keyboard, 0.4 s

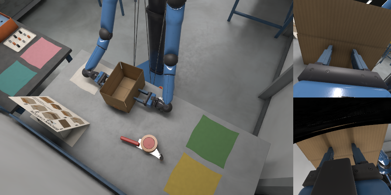R -308 1156 670, 89 0 -45, 45 0 89, 59. L -119 1156 575, -89 0 45, 45 0 89, 60. Base. Camera 1239, -4 90 43, 100 5 0

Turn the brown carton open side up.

B -1 14 -0.9
